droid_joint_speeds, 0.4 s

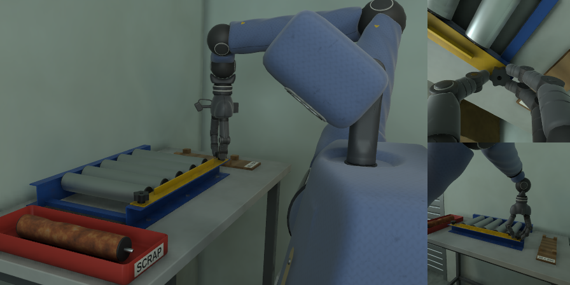R joints 22 133 -25 112 -77 37 168, 392 -746 81, -1 0 -100, 35 -94 0, 26, tips 0 -27 177, 15 21 177, -15 21 177. Torso joints 368. Base. Camera 118 646 416, 20 -96 -21, -98 -22 3

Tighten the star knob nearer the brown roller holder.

[-0.05, 0.08, -0.05, 0.02, 0.13, 0.04, -0.55, 0.72, 0.000, -0.024, 0.001, 0.000, 0.026, 0.003, 0.000, 0.026, 0.003, 0.003, 0.000, 0.000, 0.000]
